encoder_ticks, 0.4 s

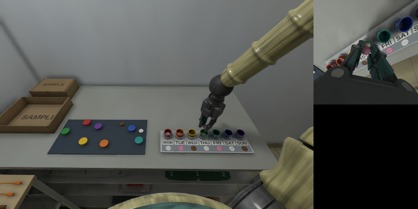R joints 167 33 -22 139 -59 -28 99, 435 -439 97, 1 1 -100, -96 -26 -1, 21. Torso joints 634. Base. Head -24 42. Camera 126 -36 639, 67 -30 -67, -41 -91 0
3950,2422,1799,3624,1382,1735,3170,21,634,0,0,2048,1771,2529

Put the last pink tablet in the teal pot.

3928,2397,1685,3614,1437,1816,3028,17,634,0,0,2048,1772,2529
